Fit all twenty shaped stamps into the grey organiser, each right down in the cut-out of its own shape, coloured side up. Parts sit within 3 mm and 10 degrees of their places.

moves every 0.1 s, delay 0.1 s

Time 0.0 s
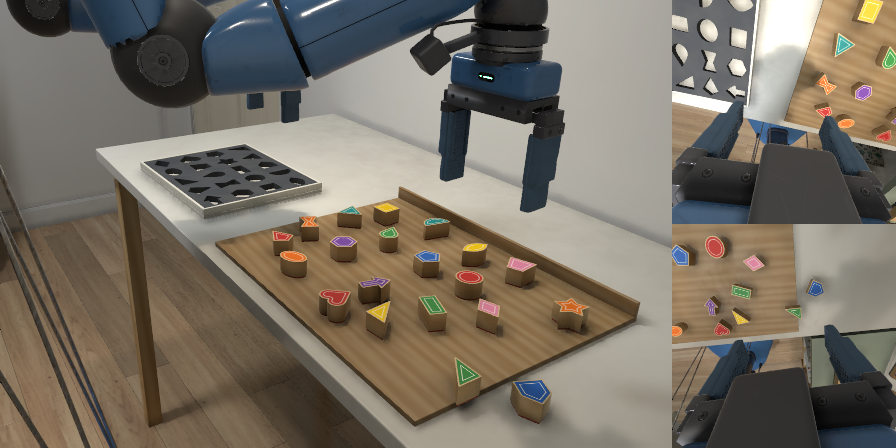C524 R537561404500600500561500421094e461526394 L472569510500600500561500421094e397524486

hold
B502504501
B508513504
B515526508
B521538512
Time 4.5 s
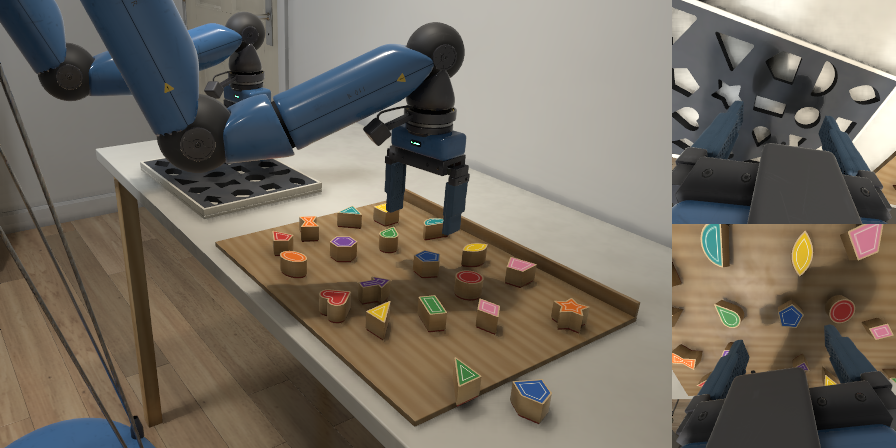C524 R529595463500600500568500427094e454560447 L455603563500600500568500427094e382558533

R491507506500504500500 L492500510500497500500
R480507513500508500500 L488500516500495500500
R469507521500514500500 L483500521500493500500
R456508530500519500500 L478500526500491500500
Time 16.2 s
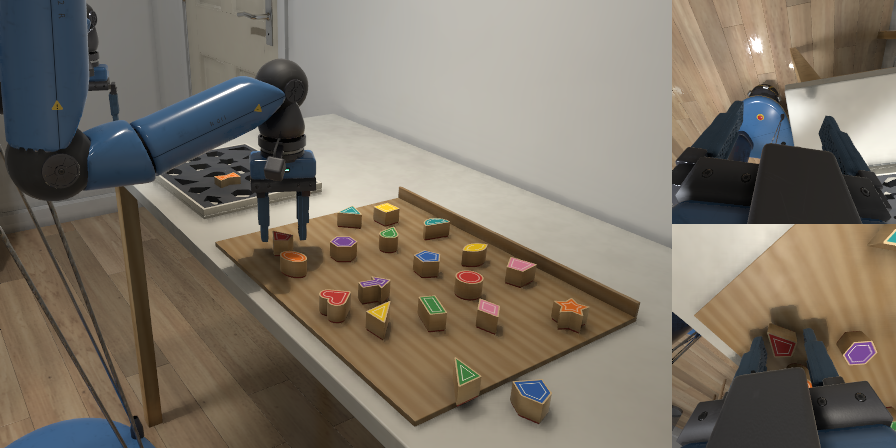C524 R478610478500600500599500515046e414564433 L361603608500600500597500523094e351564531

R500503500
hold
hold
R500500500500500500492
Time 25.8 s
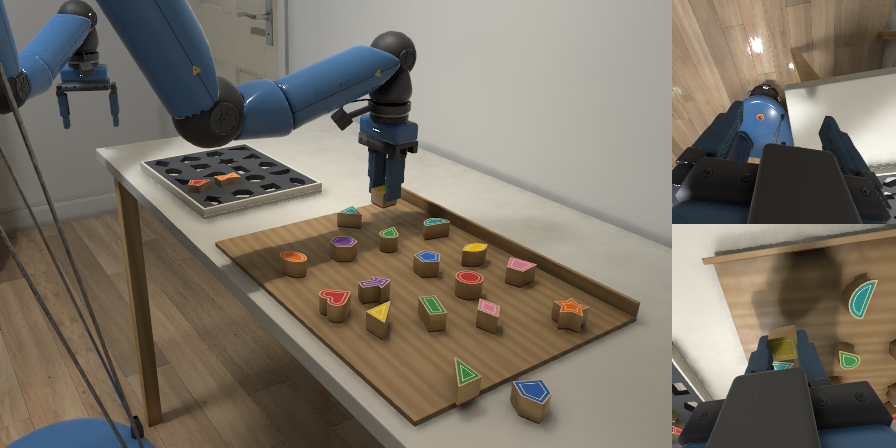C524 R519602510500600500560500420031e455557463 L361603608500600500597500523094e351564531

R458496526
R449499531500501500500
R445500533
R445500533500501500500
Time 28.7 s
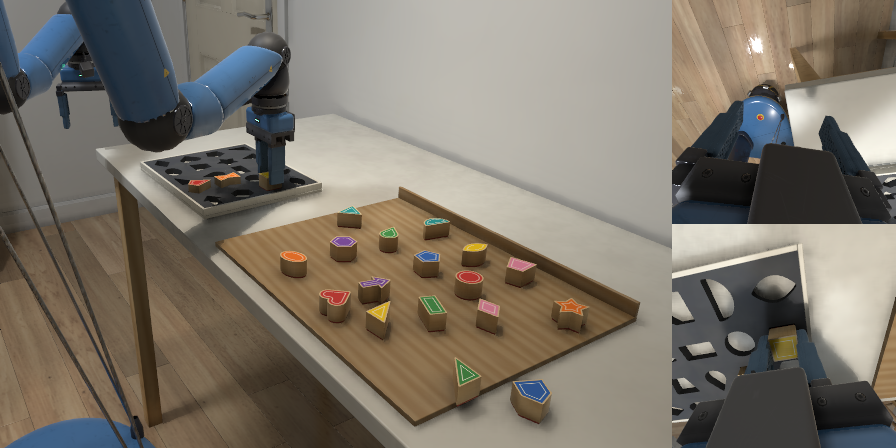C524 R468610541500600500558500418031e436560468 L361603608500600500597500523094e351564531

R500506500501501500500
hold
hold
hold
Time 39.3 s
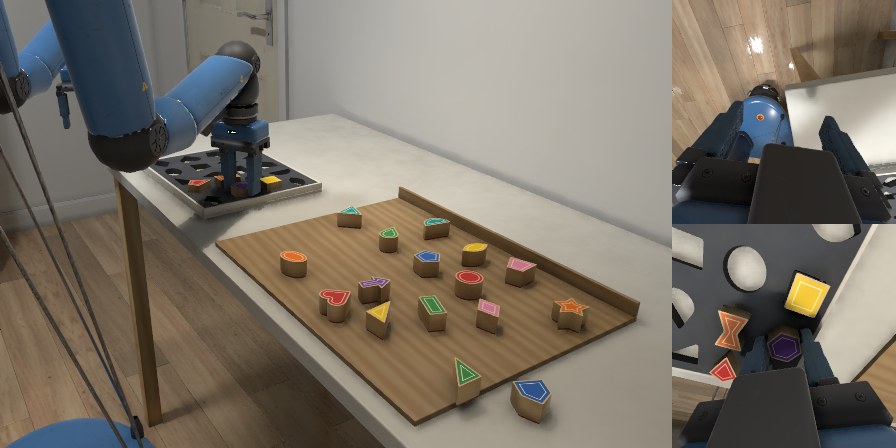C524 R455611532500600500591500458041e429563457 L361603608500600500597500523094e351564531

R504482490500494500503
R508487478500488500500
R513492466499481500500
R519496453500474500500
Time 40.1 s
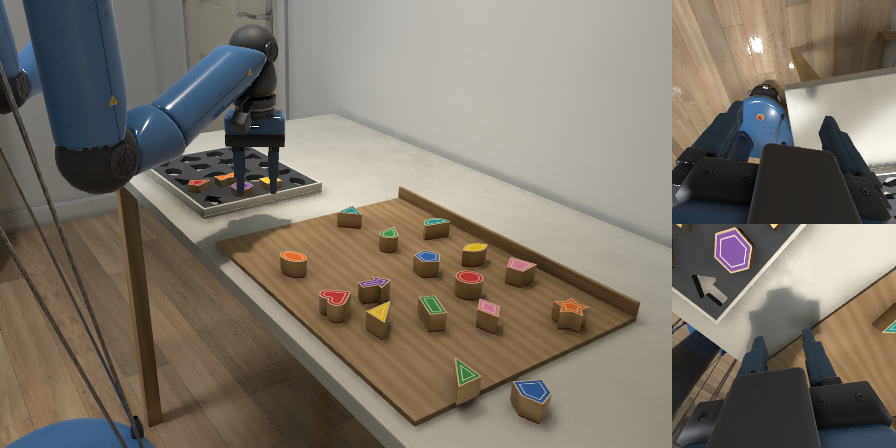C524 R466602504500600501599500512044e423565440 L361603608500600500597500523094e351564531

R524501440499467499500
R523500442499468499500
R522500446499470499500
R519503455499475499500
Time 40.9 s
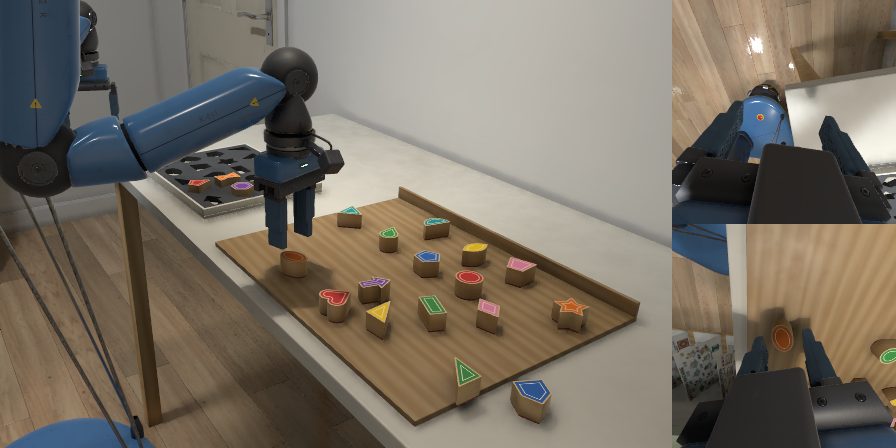C524 R482603462499600501561500579044e410564435 L361603608500600500597500523094e351564531

hold
hold
hold
hold
R501506500
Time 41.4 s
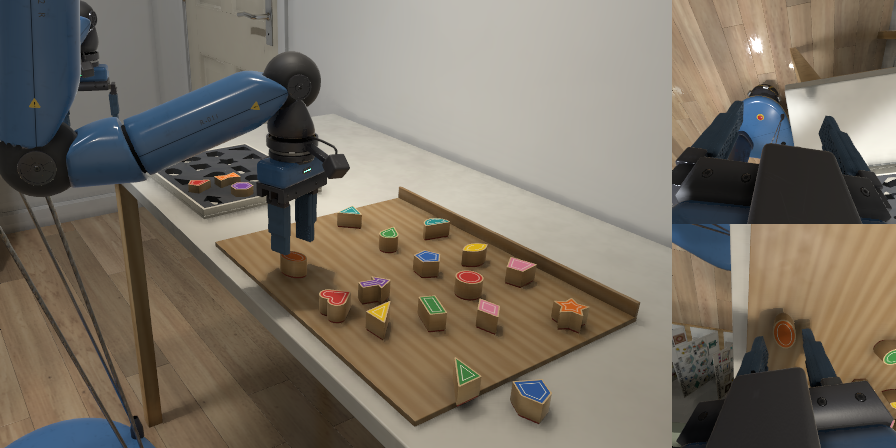C524 R483604460500600500559500581044e410564436 L361603608500600500597500523094e351564531

R501512500
R500514500
R500514500500500500491
R500510500
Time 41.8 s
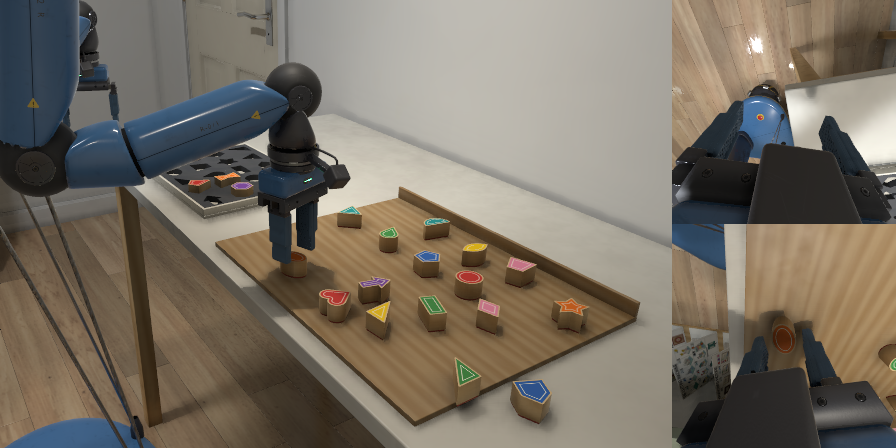C524 R483609460500600500559500581044e409564435 L361603608500600500597500523094e351564531

R500506500
hold
hold
R500500500500500499492
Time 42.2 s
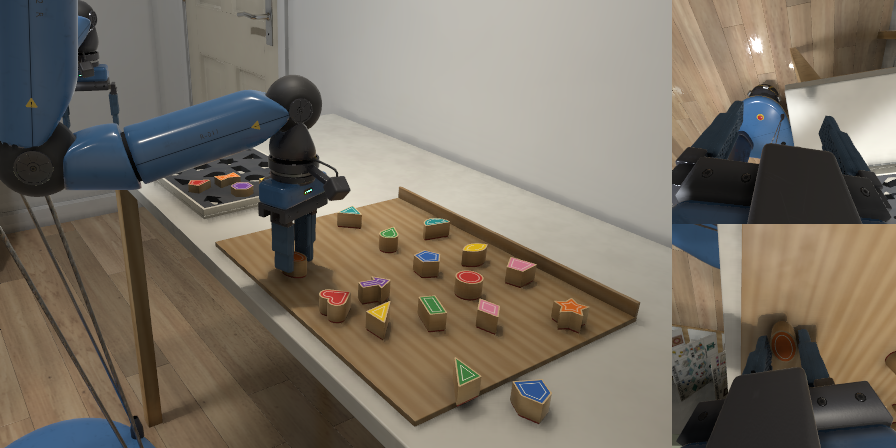C524 R484612460500600500559500581035e409564435 L361603608500600500597500523094e351564531

hold
hold
hold
R499492500
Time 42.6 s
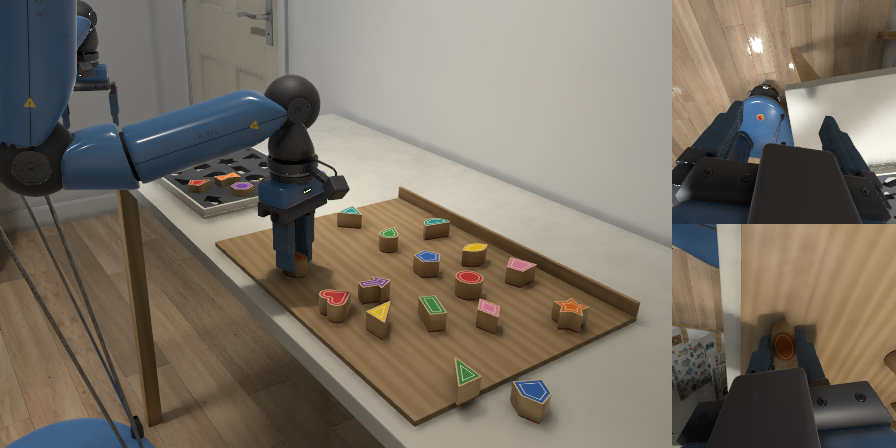C524 R484612460501600500559499581029e408564435 L361603608500600500597500523094e351564531

R499482500
R498476504
R494475509500501500500
R487482519500502501500
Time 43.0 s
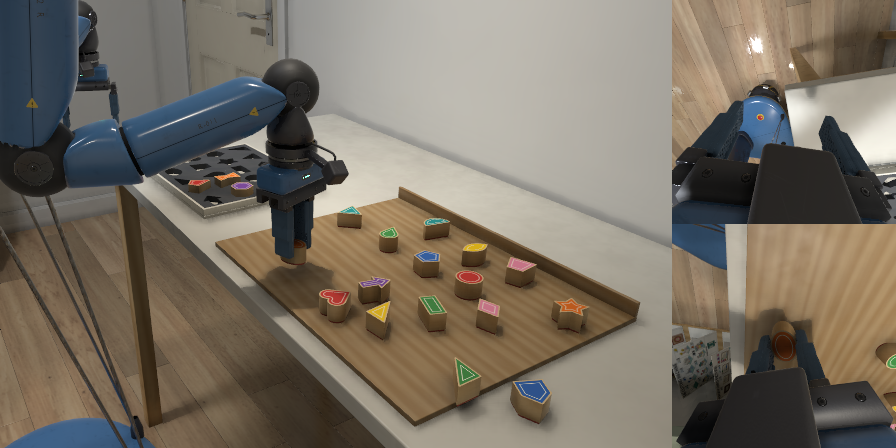C524 R483605461501600500559499581029e409564435 L361603608500600500597500523094e351564531

R480491530500503501500
R473497542500504500500
R467499550500505500500
R464500554500505501500
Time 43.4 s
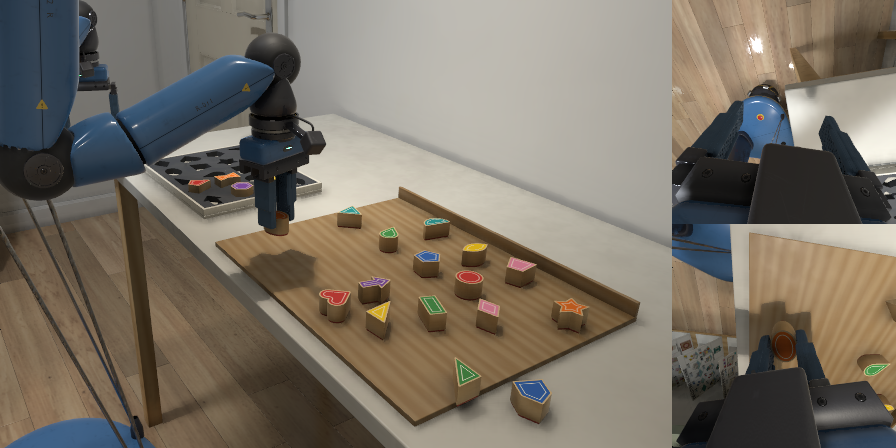C524 R475600474501600500563500578029e411564432 L361603608500600500597500523094e351564531

R464500554501505501500
R464500555501505500500
R463501555501505501500
R463500555501505501500
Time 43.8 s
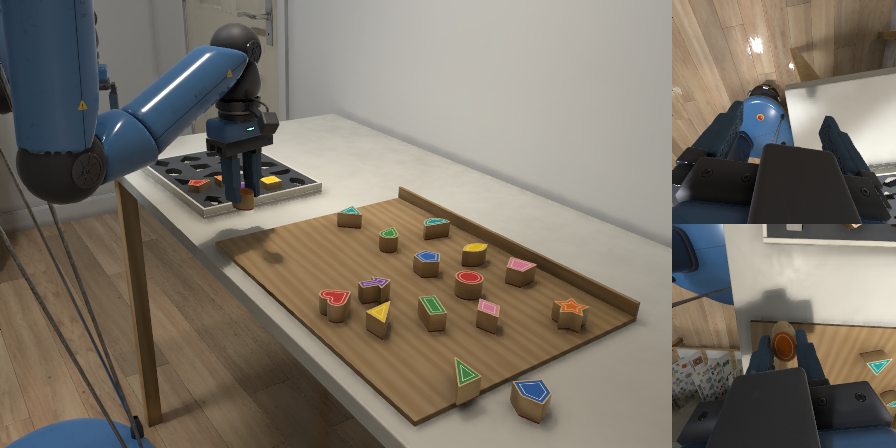C524 R459600497501600499568500573029e419565432 L361603608500600500597500523094e351564531

R464500555501505501500
R464500555501505501500
R463500554501505501500
R463500554501505501500
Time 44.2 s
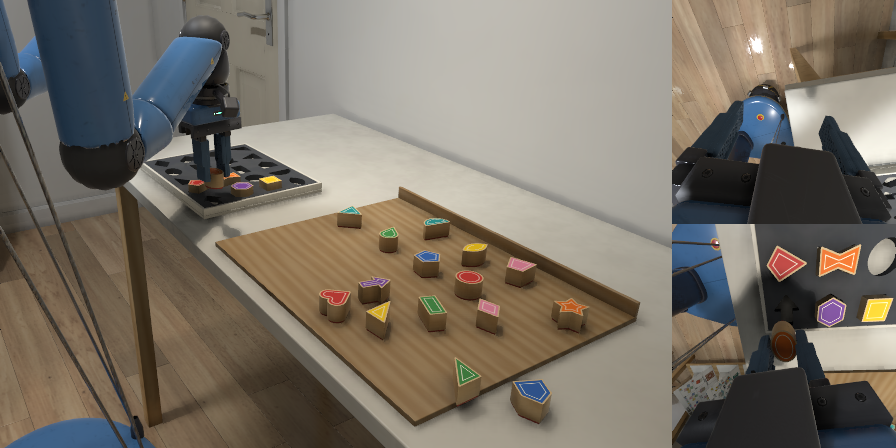C524 R443600521501600499574500568029e425565447 L361603608500600500597500523094e351564531

R464500555501505500500
R466499553501505500500
R468499548501504501500
R474502539500503501500
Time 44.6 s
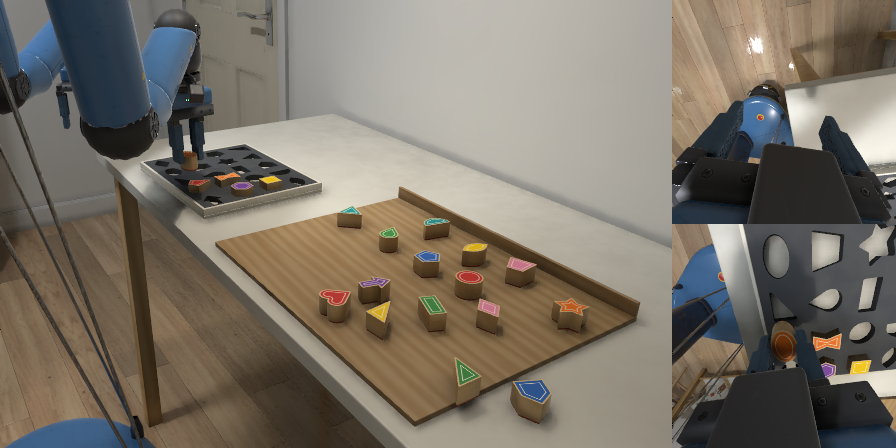C524 R427600544501600500578499562029e424561467 L361603608500600500597500523094e351564531

R480505531500503501500
R487506520501502500500
R492506512501501500500
R497504506
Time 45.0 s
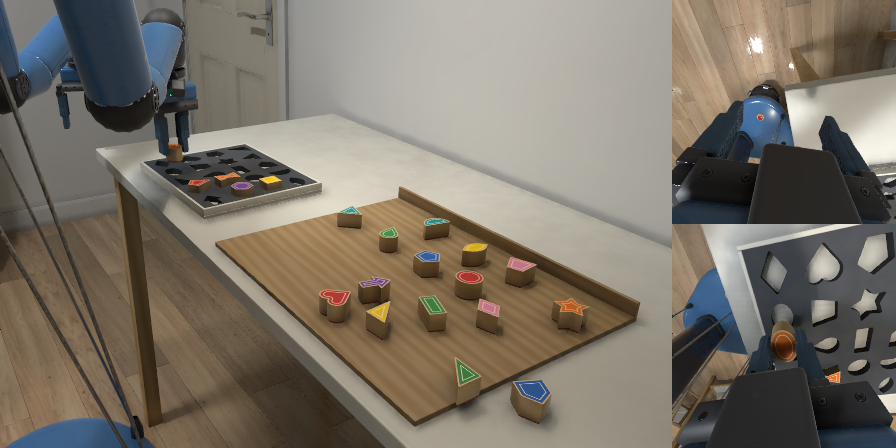C524 R418602558501600499581500559029e422556480 L361603608500600500597500523094e351564531

R499502502
hold
hold
hold
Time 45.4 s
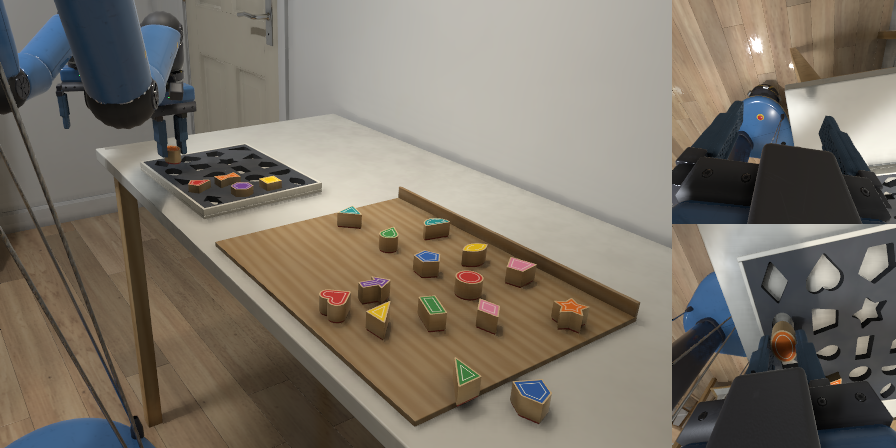C524 R417603560500600500581500558029e421556481 L361603608500600500597500523094e351564531

R500506500
R499511499501501500500
R499512499
R500510500
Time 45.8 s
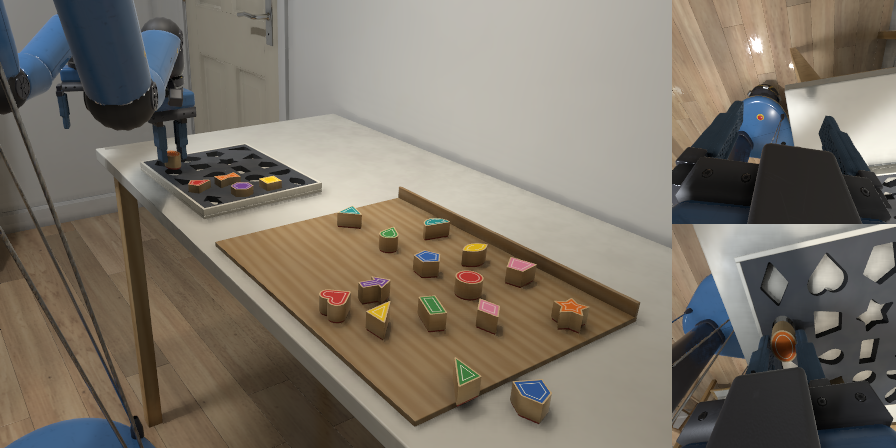C524 R417607560500600500582500558029e421556480 L361603608500600500597500523094e351564531

R500509500
R500509500
R500508499
R500506499
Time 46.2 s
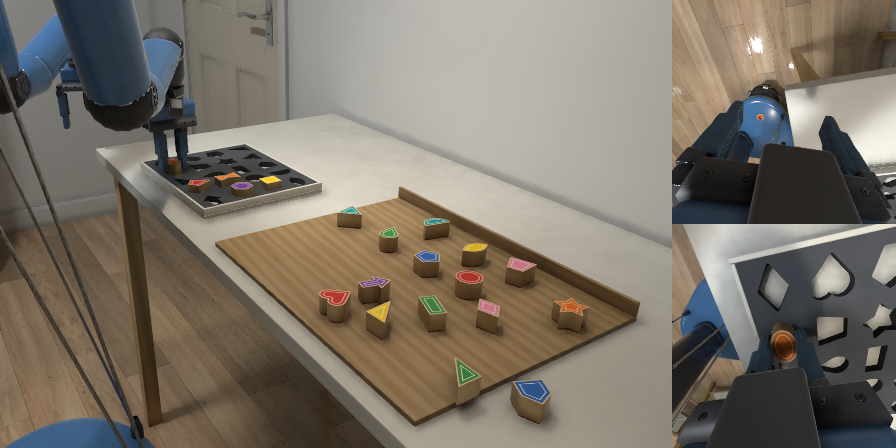C524 R417611560500600500582500558029e421556480 L361603608500600500597500523094e351564531

hold
hold
R500500500499500500506
hold
hold
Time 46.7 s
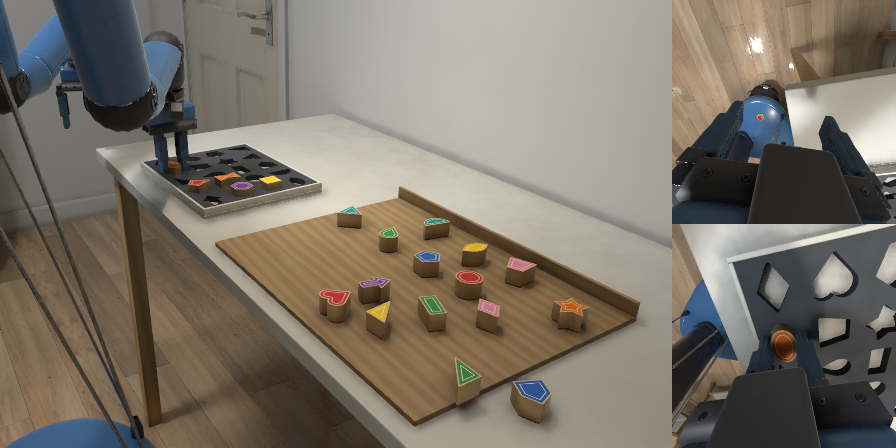C524 R417612560500600500582500558029e421556480 L361603608500600500597500523094e351564531

hold
hold
R500500500
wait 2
R500490500
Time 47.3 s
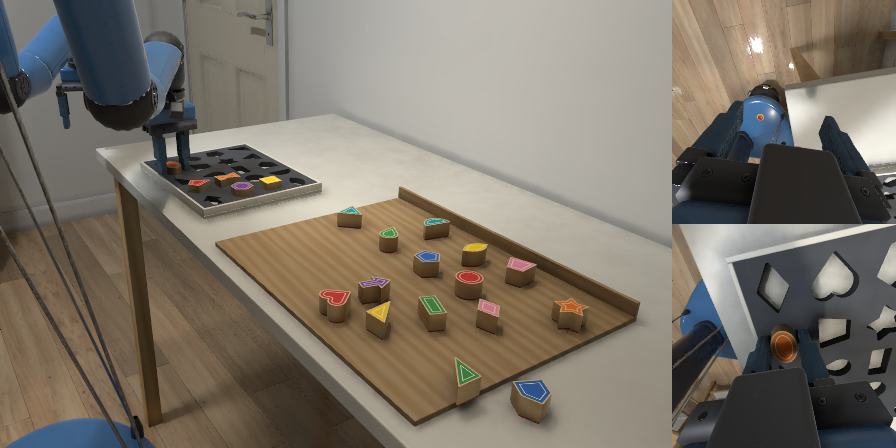C524 R417612560500600500582500558035e421556480 L361603608500600500597500523094e351564531

R501481499
R503480497501501500500
R508483494500502500508
R518487486500505500500
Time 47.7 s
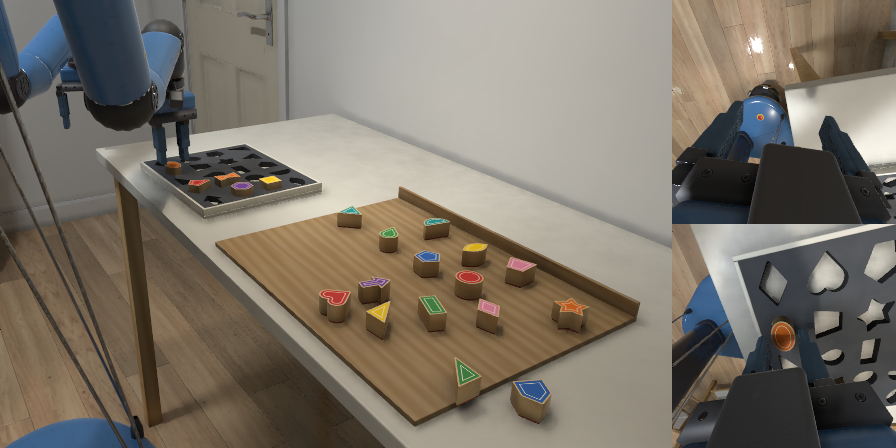C524 R418606559500600500582500557035e422556480 L361603608500600500597500523094e351564531

R528492479500507500500
R539497470500510500500
R547499464500513500500
R549500462499513500500
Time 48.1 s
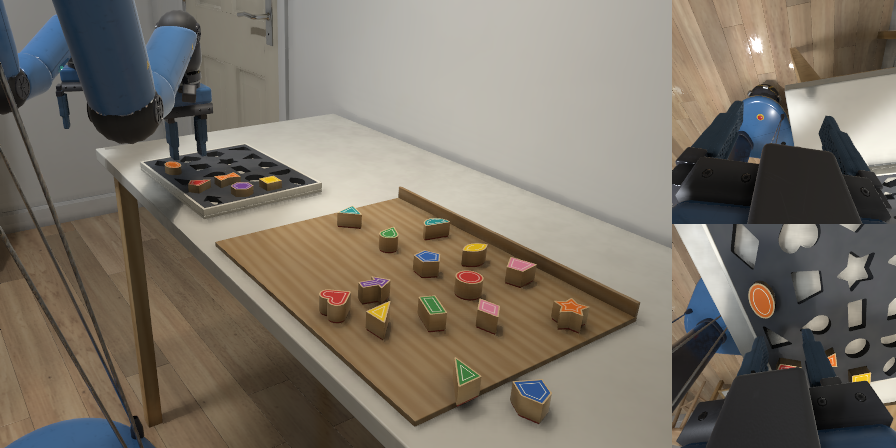C524 R429602550500600501588500548043e425560472 L361603608500600500597500523094e351564531

R549500462499513500500
R550500462500513500500
R550500462500514499500
R550500462499514499500
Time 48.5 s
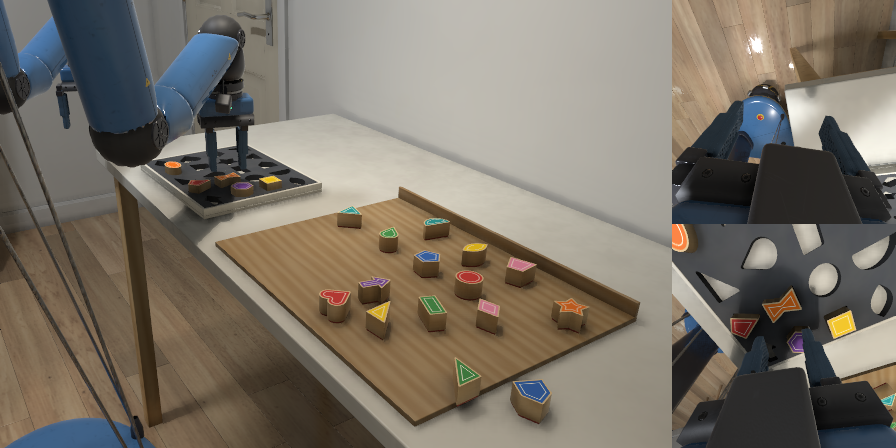C524 R451602533499600501595500530043e429563459 L361603608500600500597500523094e351564531

R550501461499513499500
R550501462499513499500
R550500462499513500500
R551500462500513500500
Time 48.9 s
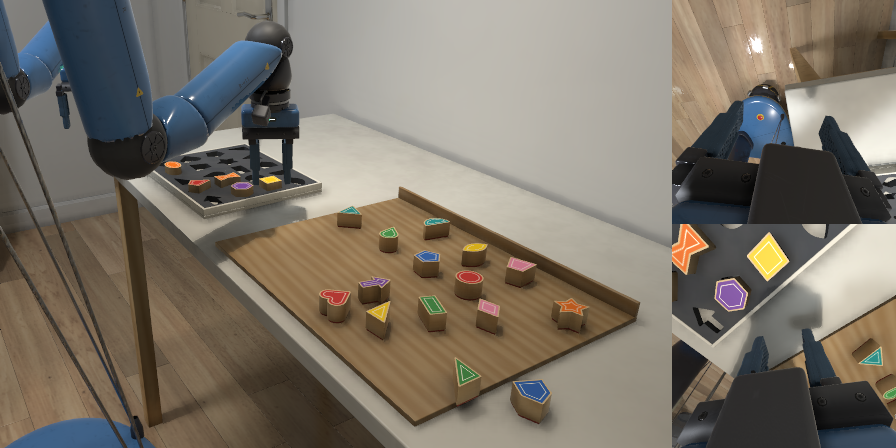C524 R473602517500600500600500510043e431564452 L361603608500600500597500523094e351564531

R551500463500514499500
R551500462499514499500
R550500462499513499500
R549500464499513499500
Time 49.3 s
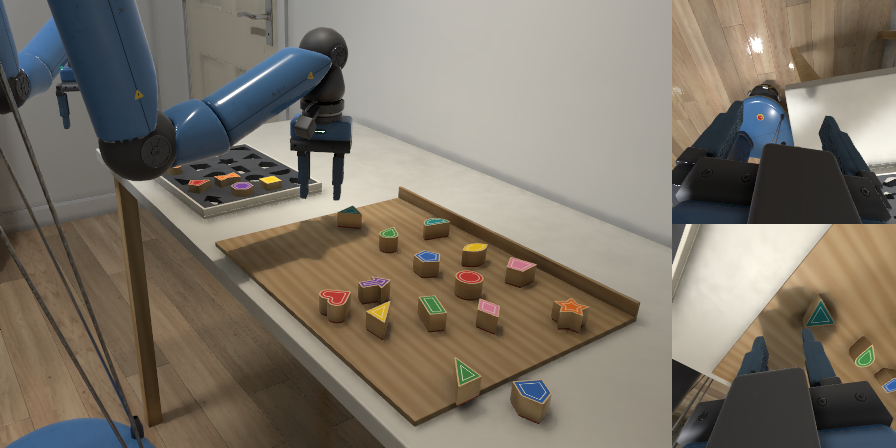C524 R495602500499600501599501489043e436564450 L361603608500600500597500523094e351564531

R546500466499512499500
R538502472500510499500
R529504478500507499500
R519505486499505499500
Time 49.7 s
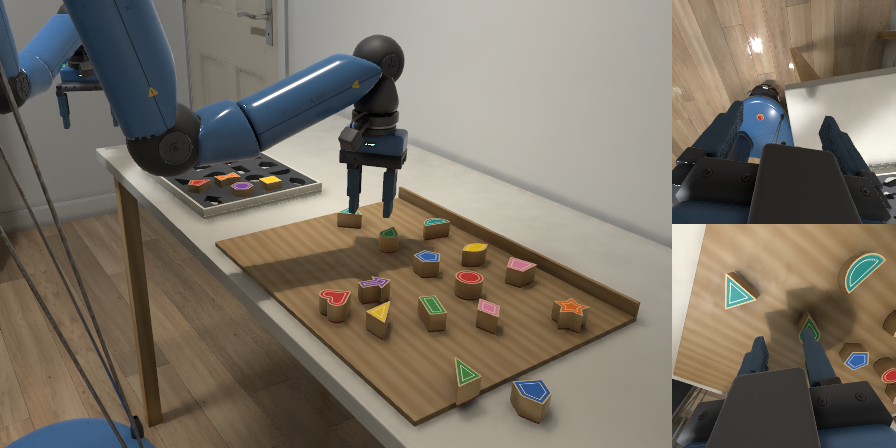C524 R514602485499600501596501472043e444562451 L361603608500600500597500523094e351564531

R510505493
R504503497
hold
hold
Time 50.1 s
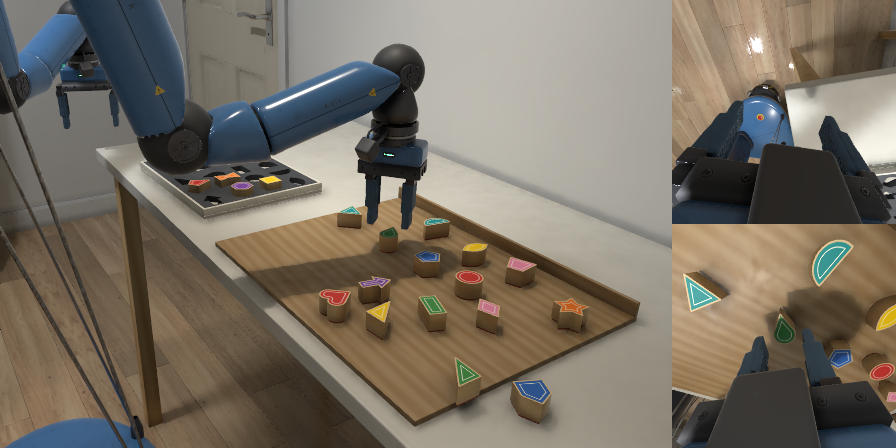C524 R519604481500600500595500467043e447561450 L361603608500600500597500523094e351564531

hold
hold
R500505500
R500511501
R500514500
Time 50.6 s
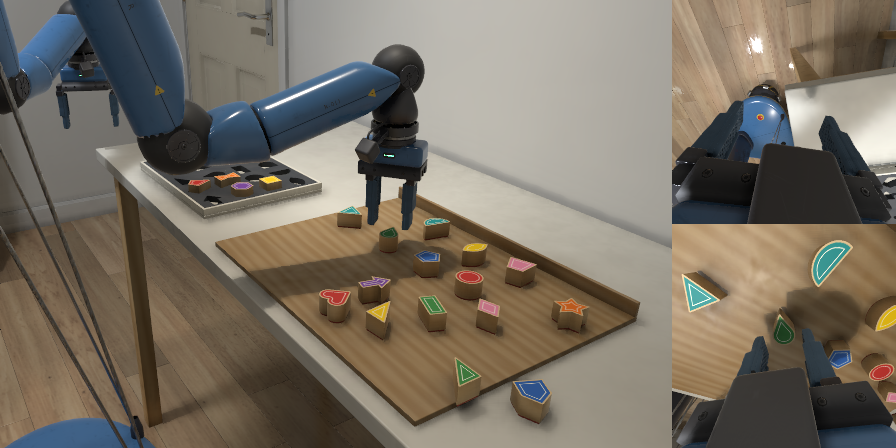C524 R519605481500600500595500468043e447562450 L361603608500600500597500523094e351564531

R500514500500501500492
R500511500
R500506500
hold
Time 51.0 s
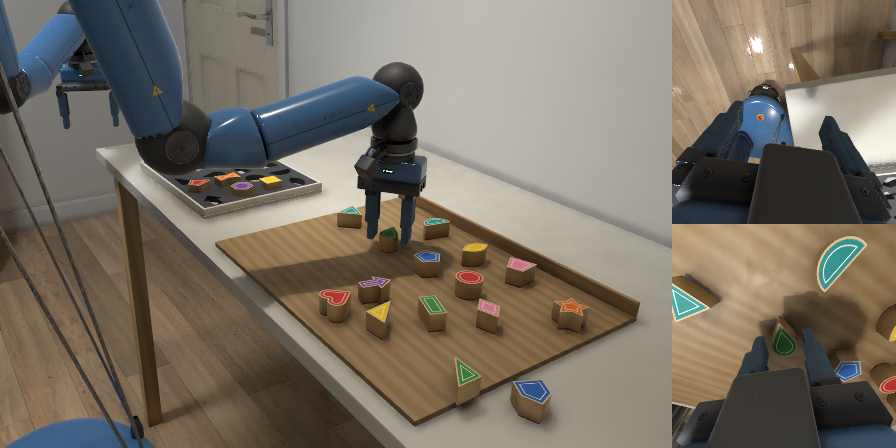C524 R519611481500600500594500467043e447562450 L361603608500600500597500523094e351564531

hold
R500500500500500500492
hold
hold
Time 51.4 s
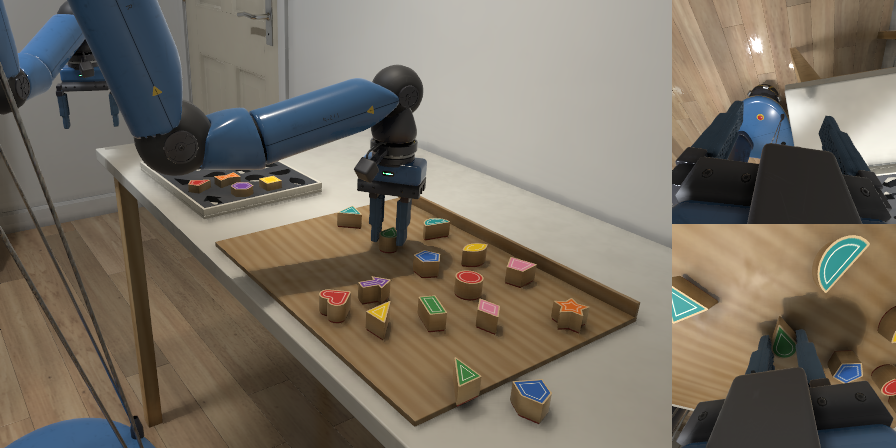C524 R519612481500600500594500467029e446562450 L361603608500600500597500523094e351564531

hold
R500491500
R499482501500499500500
R496476503500497500500
R492476507500493500500
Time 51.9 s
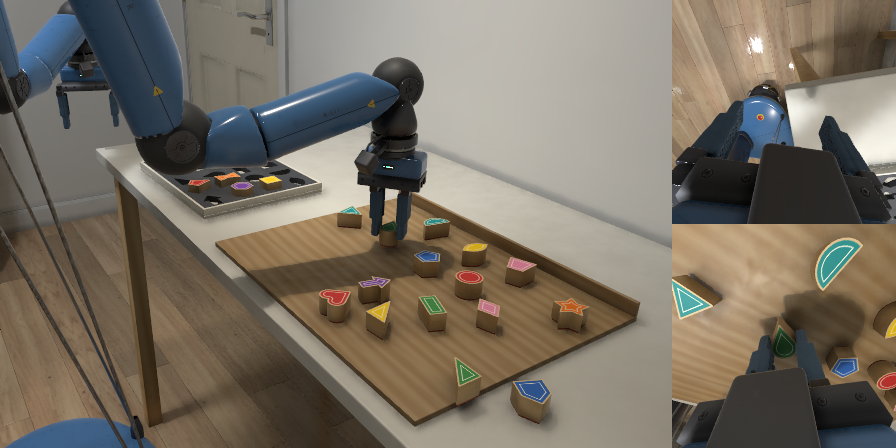C524 R519608481500600500594500467029e447562450 L361603608500600500597500523094e351564531

R483482516500484500500
R472491526500475501500
R461497537500466501500
R454499544500459500500
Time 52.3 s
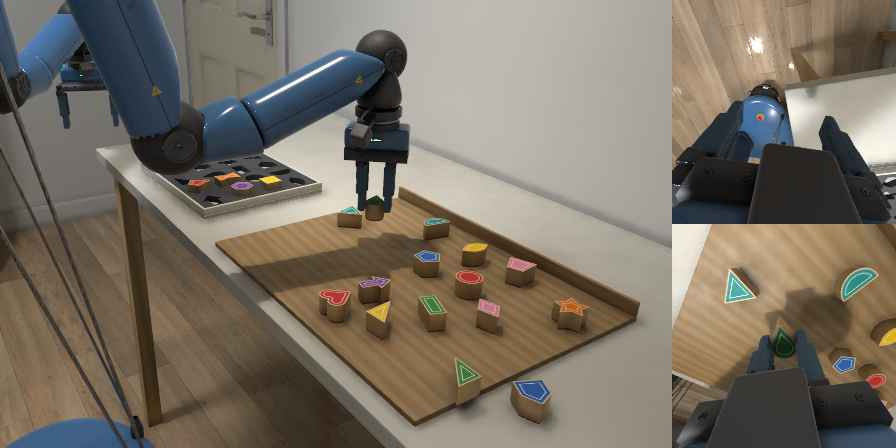C524 R512600488500600500600500490029e444562451 L361603608500600500597500523094e351564531

R451500546500456500500
R450500547500455501500
R451500547501455501500
R451500547501455501500
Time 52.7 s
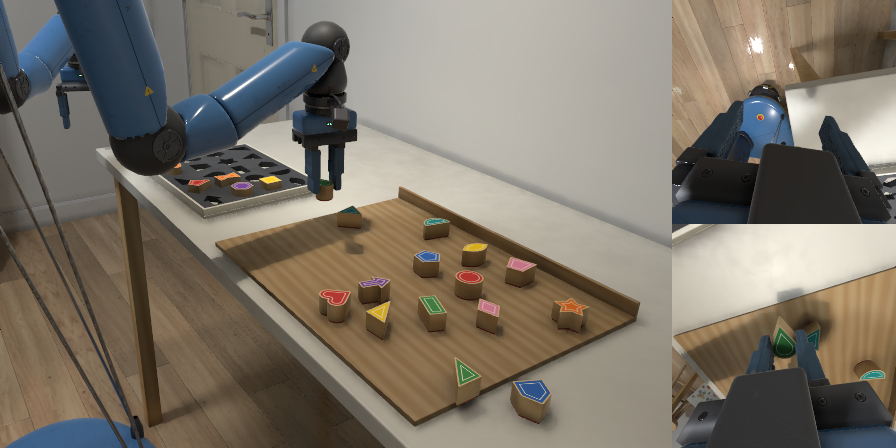C524 R491600508500600499585500553029e437563454 L361603608500600500597500523094e351564531

R451500547501455501500
R451499547501456500500
R451499548500456500500
R451500548500455501500
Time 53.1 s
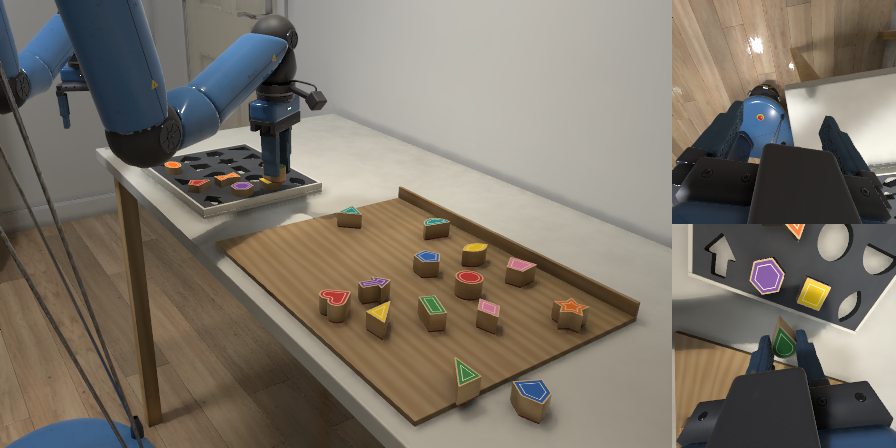C524 R469600529501600500532500595029e434562460 L361603608500600500597500523094e351564531

R453500545501457501500
R457500541501461501500
R465502535501468501500
R473504527501475500500
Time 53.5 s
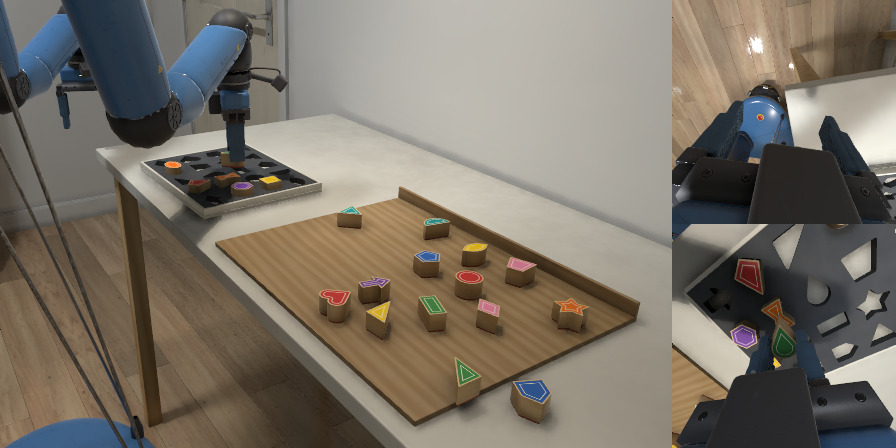C524 R449600548500600499469501595029e431559473 L361603608500600500597500523094e351564531

R482506518500484500500
R489506510500491501500
R495504505501495501500
R498502502
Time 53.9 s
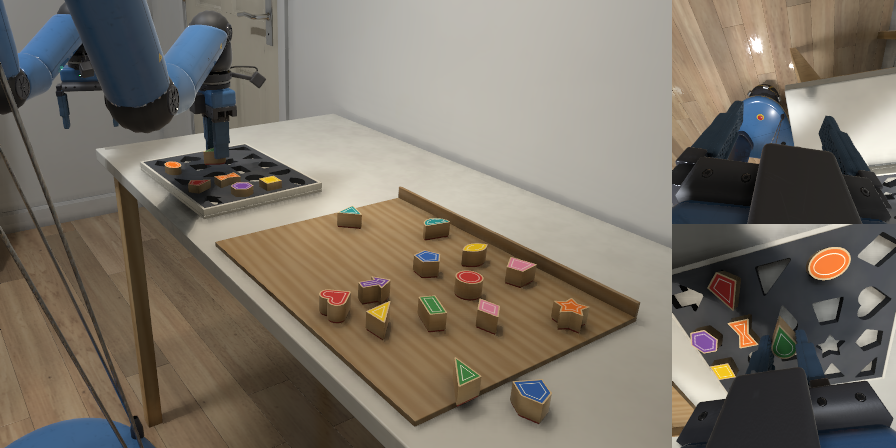C524 R440603557500600499444501583029e429556479 L361603608500600500597500523094e351564531

hold
R500500500
hold
hold
R500506499
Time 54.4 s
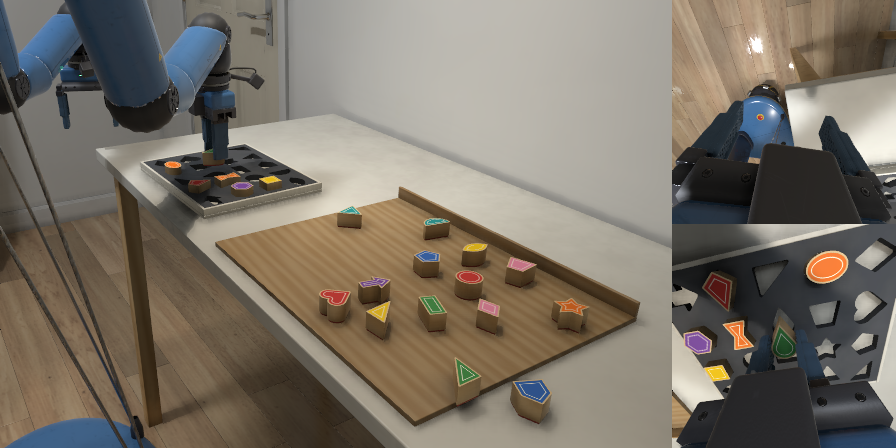C524 R439603558500600500443500582029e429556479 L361603608500600500597500523094e351564531

R500511499
R500512499
R500510499
R500509500
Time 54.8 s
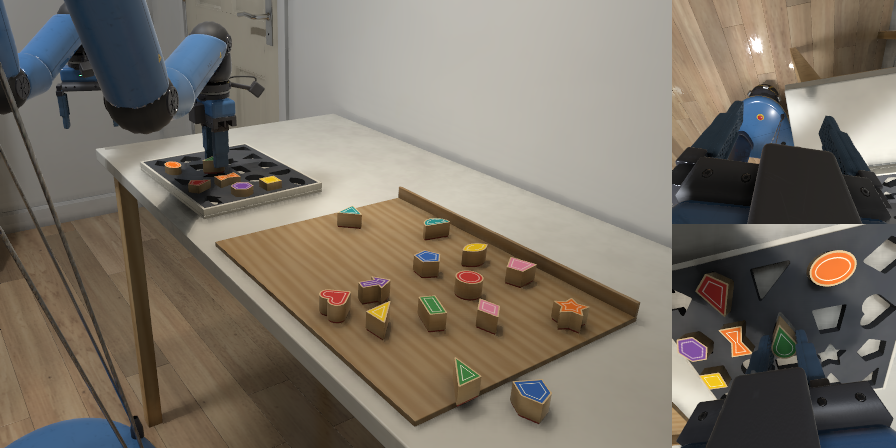C524 R439608557500600500443500582029e429557479 L361603608500600500597500523094e351564531

R500508500
R500507500
R500506500
hold
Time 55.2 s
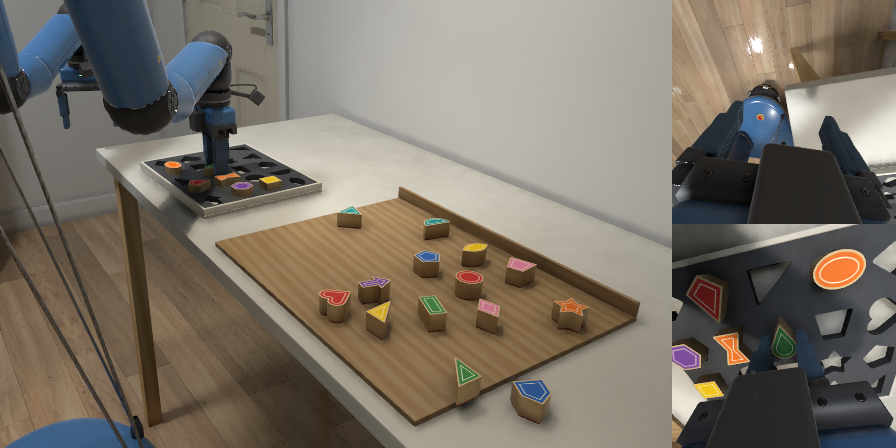C524 R439611557500600500443500582029e429557478 L361603608500600500597500523094e351564531

hold
R500500500500500500505
hold
hold
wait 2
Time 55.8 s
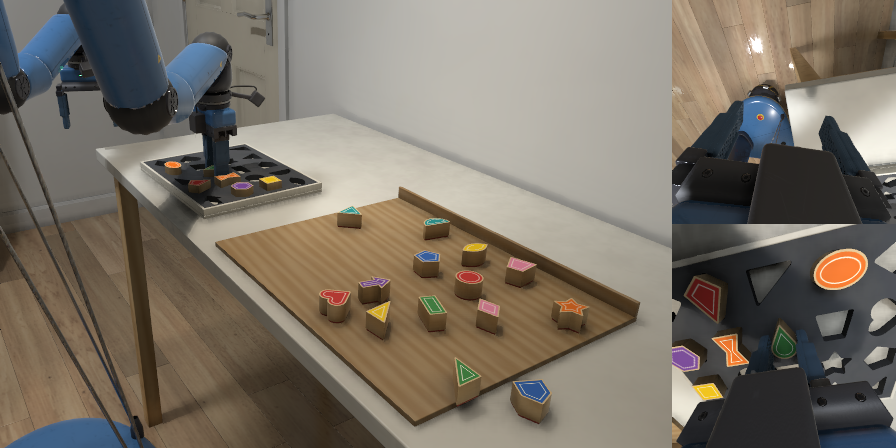C524 R439612557500600500443500582034e429557478 L361603608500600500597500523094e351564531

hold
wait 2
R499491500
R500482500
R503479498500503500500
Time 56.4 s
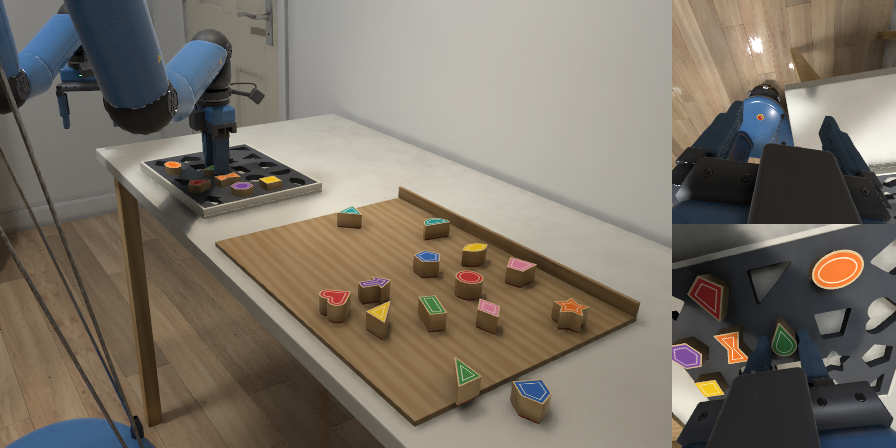C524 R439609557500600500443500582034e429557478 L361603608500600500597500523094e351564531

R508482495500508500504
R517487489500517500500
R528492483500526500500
R538497476499536500500
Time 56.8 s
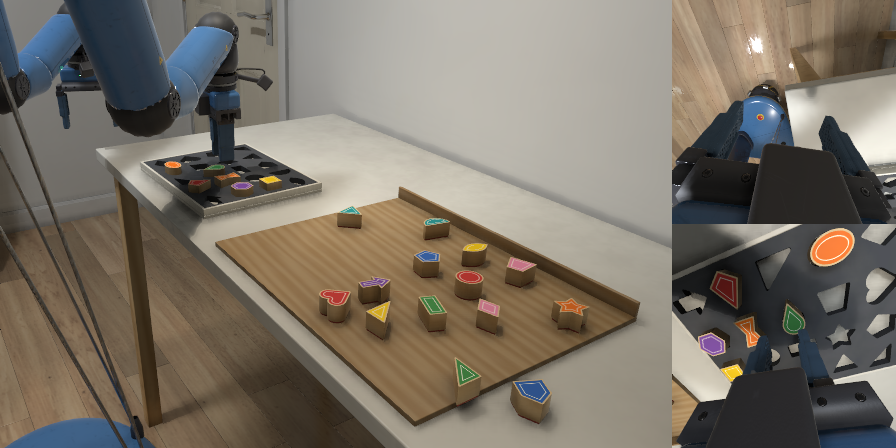C524 R445602554500600500459499591038e430557477 L361603608500600500597500523094e351564531

R545500471499543500500
R548500469500546500500
R549500469500547500500
R548500470499547499500
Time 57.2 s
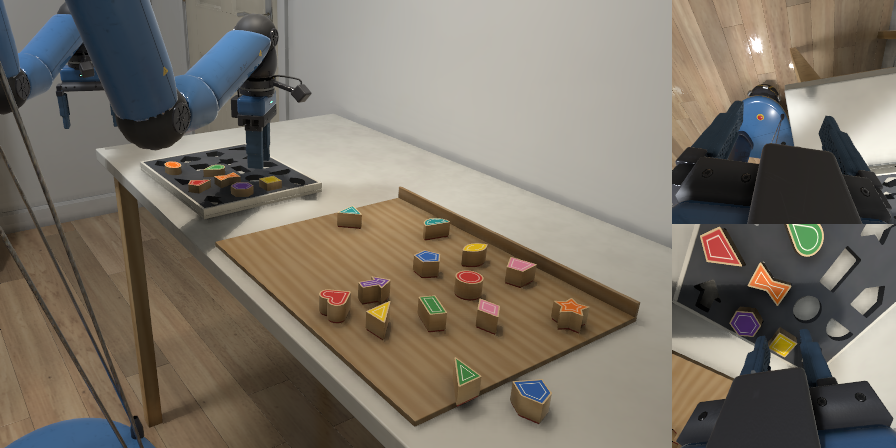C524 R465602541499600501524500597038e435560470 L361603608500600500597500523094e351564531

R548500470499547499500
R548500470500547500500
R549500469500547500500
R549500469499547499500
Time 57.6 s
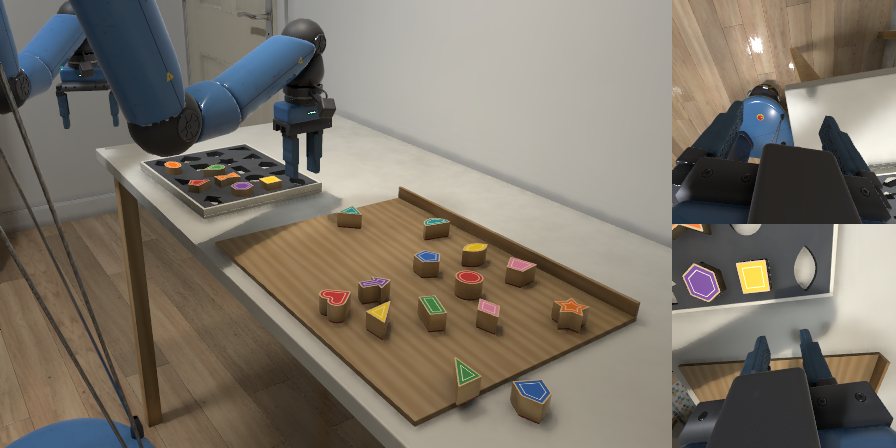C524 R486602528499600501582500557038e440560465 L361603608500600500597500523094e351564531

R549499470499547499500
R548499470500546500500
R548500470500546500500
R549500470499547499500
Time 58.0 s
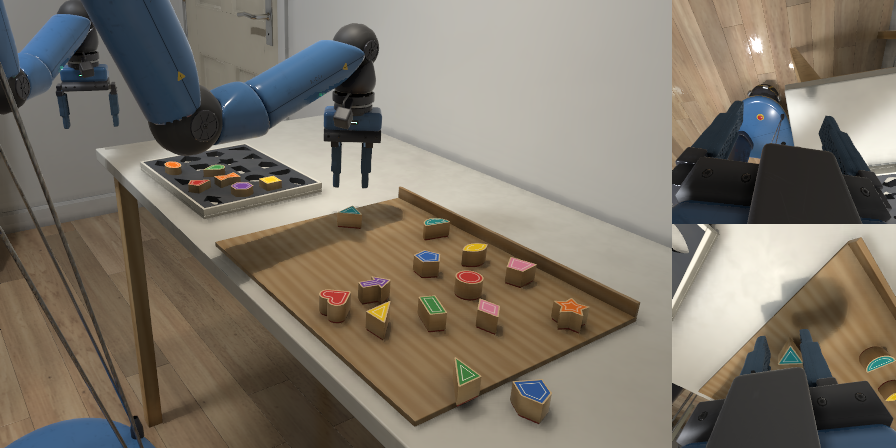C524 R507602514499600501599501489038e448559463 L361603608500600500597500523094e351564531

R548499470499547499500
R546499471500545500500
R543500473500542500500
R535502477500534499500
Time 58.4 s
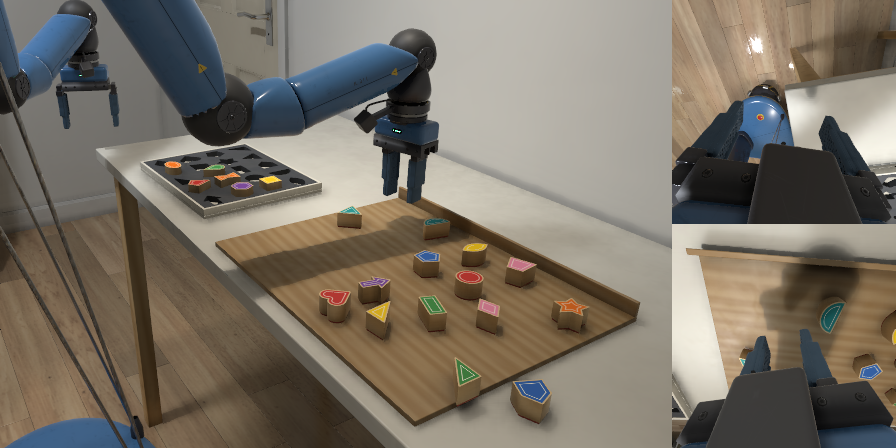C524 R528602501499600500569501427038e459555462 L361603608500600500597500523094e351564531

R527504483500526499500
R517505489499517500500
R509504495499509499500
R503503498
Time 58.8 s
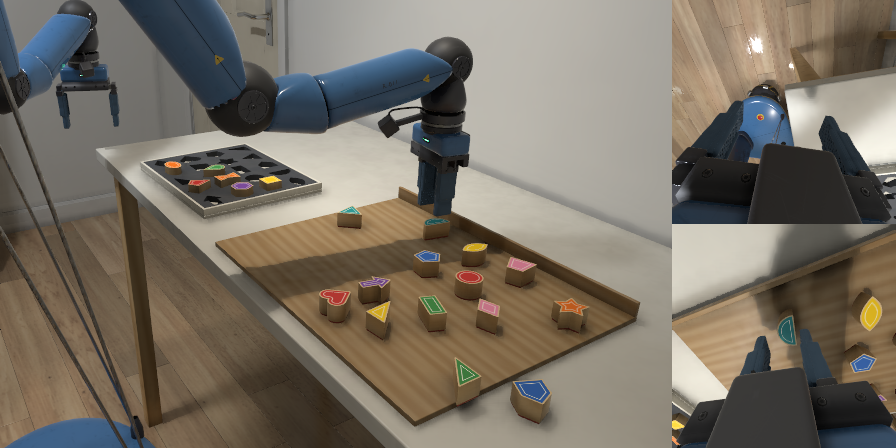C524 R539604495499600500539500408038e467552461 L361603608500600500597500523094e351564531

hold
R500499500500500500500
hold
R500501500
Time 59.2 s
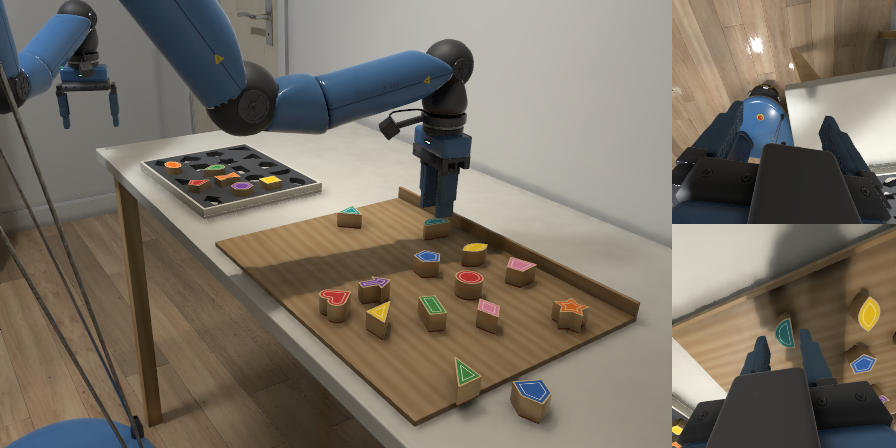C524 R539604494500600500538500407038e467552461 L361603608500600500597500523094e351564531

R499506500
R499511500
R500513500
R500513500501500500491
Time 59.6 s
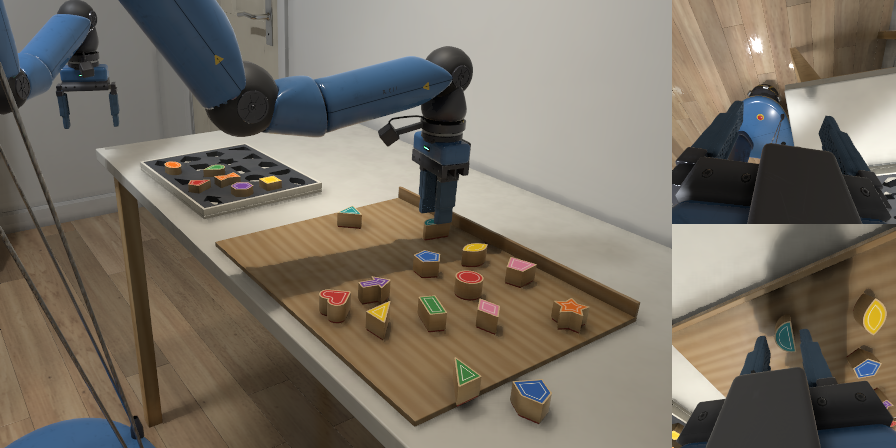C524 R539608495500600500538500407038e467552461 L361603608500600500597500523094e351564531

R500510500
R500507500
hold
hold
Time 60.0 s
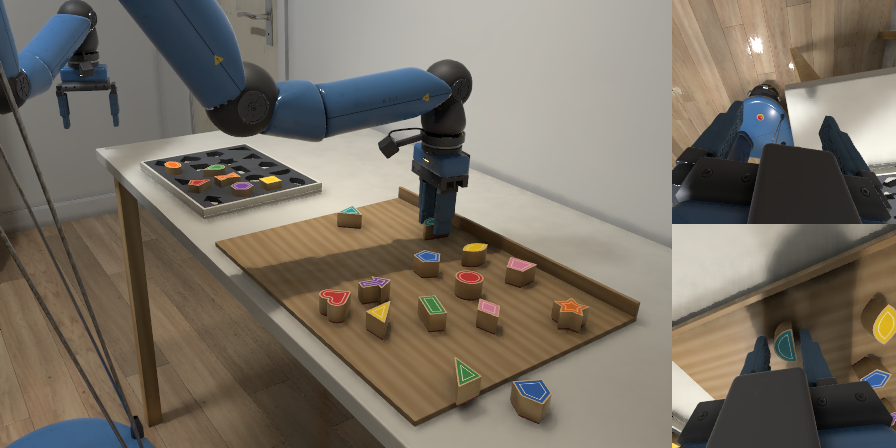C524 R539612495500600500538500407034e467552460 L361603608500600500597500523094e351564531

R500499500500500500492
hold
hold
hold
R500491500
